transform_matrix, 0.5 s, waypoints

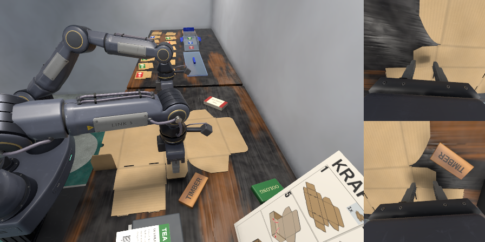R 615 -163 834, 0 12 -99, -1 -99 -12, 45. L 617 159 833, 0 -11 -99, -2 -99 11, 45. Base. Camera 598 -567 1307, 8 78 -61, 99 -12 -2
right matrix: 1.000 -0.006 0.000 0.615 -0.006 -0.993 0.121 -0.163 -0.001 -0.121 -0.993 0.834; gripper: 0.045
left matrix: 1.000 -0.015 -0.001 0.617 -0.015 -0.993 -0.115 0.159 0.001 0.115 -0.993 0.833; gripper: 0.045
base: 0.000 0.000 0.000

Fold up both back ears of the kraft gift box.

right matrix: 1.000 -0.006 0.004 0.616 -0.007 -0.939 0.345 -0.174 0.001 -0.345 -0.939 0.807
left matrix: 1.000 -0.008 -0.008 0.617 -0.010 -0.940 -0.341 0.170 -0.005 0.341 -0.940 0.805
